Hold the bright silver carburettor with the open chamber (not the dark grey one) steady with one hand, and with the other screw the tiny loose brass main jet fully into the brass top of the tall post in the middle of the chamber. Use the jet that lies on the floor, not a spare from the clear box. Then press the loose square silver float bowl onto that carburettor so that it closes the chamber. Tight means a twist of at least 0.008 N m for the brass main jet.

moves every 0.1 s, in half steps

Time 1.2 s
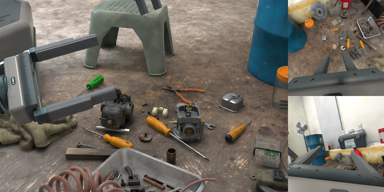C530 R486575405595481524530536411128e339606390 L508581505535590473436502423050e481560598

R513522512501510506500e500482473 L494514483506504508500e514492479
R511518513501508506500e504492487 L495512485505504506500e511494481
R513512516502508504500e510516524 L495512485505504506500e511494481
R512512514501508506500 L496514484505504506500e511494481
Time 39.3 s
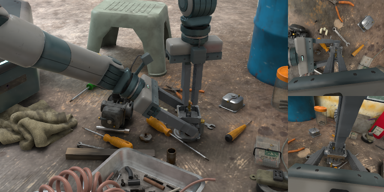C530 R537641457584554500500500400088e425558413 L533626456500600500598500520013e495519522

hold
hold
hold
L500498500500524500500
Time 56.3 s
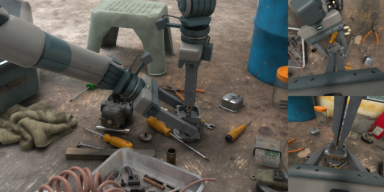C530 R537641457584554500500500400088e425558413 L533627457500600499528500596006e496530528

hold
hold
hold
hold
L498478501501494502500
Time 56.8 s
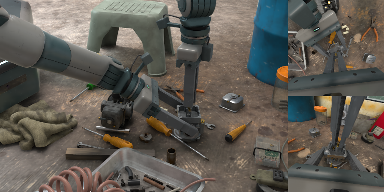C530 R537641457584554500500500400088e425558413 L533627457500600499536500593013e496530528

L502460504501482502500
L509450513501450506500
L517456525503420510507
L525468532501396515500
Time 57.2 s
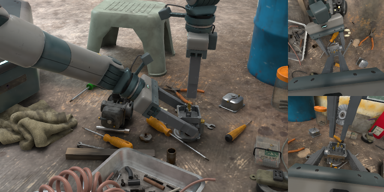C530 R537641457584554500500500400088e425558413 L534621458497600500514501599019e497527529

L526480534499388516511e504500516
L527490531495384516500e505502529
L526494530494384514510
L527496527490384512500
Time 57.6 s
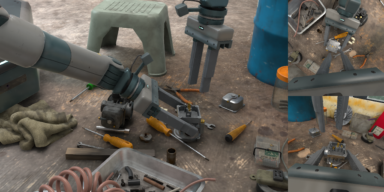C530 R537641457584554500500500400088e425558413 L540618464490599492443500582040e498527534

L528498524487384511508
L527498522487384509500
L529498521486384507509
L529496521485384505500
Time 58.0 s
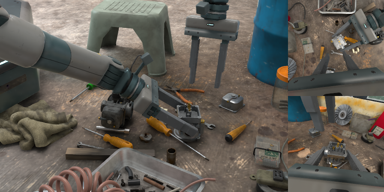C530 R537641457584554500500500400088e425558413 L544619468495598479404501528057e499526545

L531496522483386502509
L531498522482390500500e503470559
L530498523483394497508e502458544
L529496521485400496500
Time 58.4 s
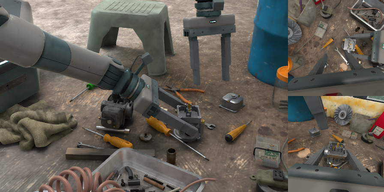C530 R537641457584554500500500400088e425558413 L549619471509596472404501472074e500522556

L527498522488404495500
L526498525489408492509e501484511
Re499504503 L526502525491410491500e499512512
L527502527490408489510e498542514
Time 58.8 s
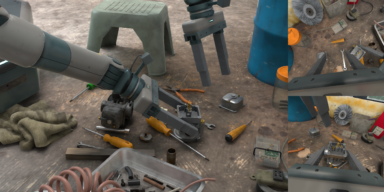C530 R537641457584554500500500400088e425558413 L554619476529593477437501422093e500517559

L528506529492402488500e497568504
L530510534493394486510e496570484
L530516538495388485500e497558454
L529520539498384483507
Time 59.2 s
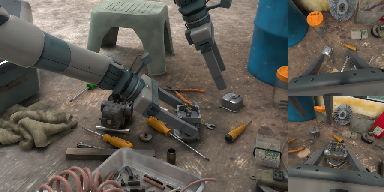C530 R537641457584554500500500400088e424558413 L559622482544590497493500400110e500527558

L523526538500384482500
L517532538504382482500
L512538537506390486500
L510544533507402487500
